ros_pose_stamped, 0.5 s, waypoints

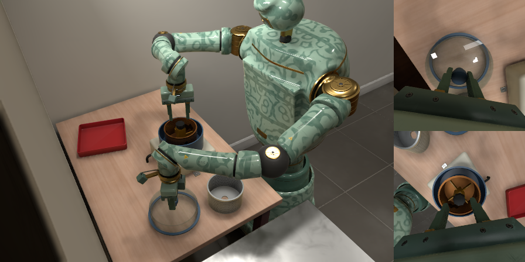R 459 -124 973, -1 0 -100, 91 -42 0, 50. L 621 105 838, 0 -1 -100, -56 -83 1, 33. Base. Camera 877 724 1695, -38 -66 -65, -85 52 -3
right_pose: {position: {x: 0.4595, y: -0.1236, z: 0.9728}, orientation: {x: -0.842, y: -0.540, z: 0.003, w: 0.001}}
right_gripper: {position: 0.0503}
left_pose: {position: {x: 0.6206, y: 0.1052, z: 0.8376}, orientation: {x: 0.956, y: -0.295, z: 0.001, w: 0.004}}
left_gripper: {position: 0.0326}
base: {forward: 0.0000, left: 0.0000, turn_left: 0.000}

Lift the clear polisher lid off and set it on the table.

right_pose: {position: {x: 0.4595, y: -0.1236, z: 0.9728}, orientation: {x: -0.841, y: -0.541, z: 0.001, w: 0.001}}
left_pose: {position: {x: 0.6206, y: 0.1052, z: 0.8276}, orientation: {x: 0.956, y: -0.294, z: 0.001, w: 0.003}}
left_gripper: {position: 0.0000}
base: {forward: 0.0003, left: -0.0002, turn_left: 0.000}
